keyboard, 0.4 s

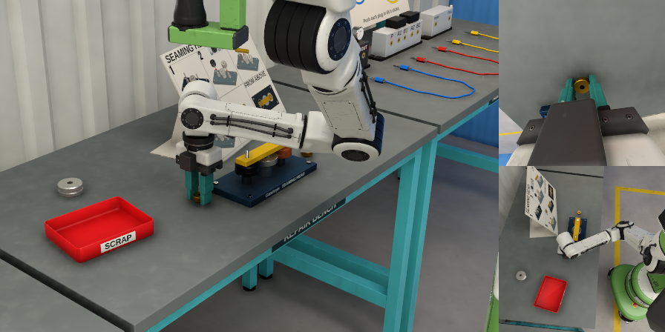R -100 781 1481, 0 100 0, -78 0 62, 29. Base. Camera 797, 1 43 90, 100 -1 0

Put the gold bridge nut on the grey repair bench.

> f2 z15
